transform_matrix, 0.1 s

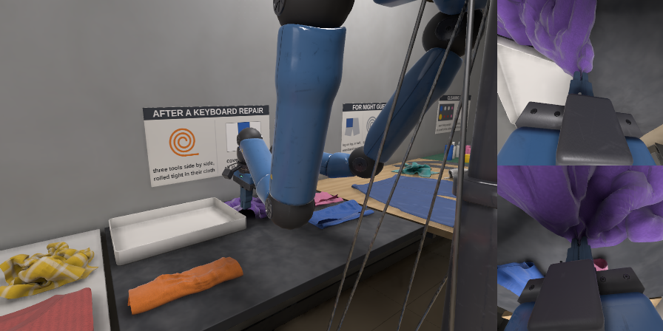R 557 -78 14, 1 0 -100, 100 -6 1, 5. L 493 112 87, 17 0 -98, -98 -9 -17, 3. Base. Camera -239 523 388, 85 -50 -20, -51 -86 -4
right matrix: 0.056 0.998 0.009 0.557 0.998 -0.056 0.001 -0.078 0.001 0.009 -1.000 0.014; gripper: 0.005
left matrix: 0.087 -0.981 0.174 0.493 -0.996 -0.088 0.003 0.112 0.012 -0.173 -0.985 0.087; gripper: 0.003
base: 0.000 0.000 0.000

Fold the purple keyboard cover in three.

right matrix: 0.056 0.998 0.018 0.560 0.998 -0.056 0.001 -0.079 0.002 0.018 -1.000 0.011; gripper: 0.002
left matrix: 0.087 -0.981 0.173 0.494 -0.996 -0.087 0.004 0.111 0.012 -0.173 -0.985 0.087
